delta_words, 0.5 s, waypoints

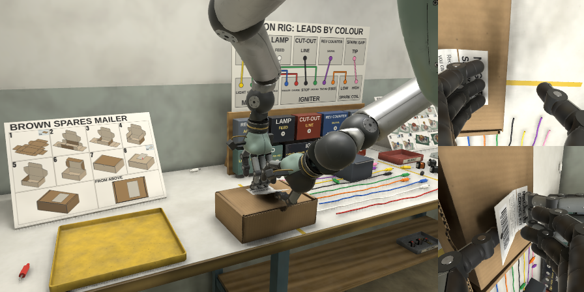R 149 304 744, -33 61 72, -26 -79 56, 20, tips 0 -19 145, 23 31 147, 0 19 145, -23 31 147. L 99 318 857, -5 99 12, -42 -13 90, 60, tips 0 39 145, 23 -38 146, 0 -38 146, -23 -38 147. Base. Camera 416, 0 25 97, 100 1 0

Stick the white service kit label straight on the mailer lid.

R up 2 tipaway 0 open 35t500475498i500503500m500510501r500505500 L left 1 down 8 away 1 tipaway 1 open 1t500500500i500503501m500499501r500500500 B500500500
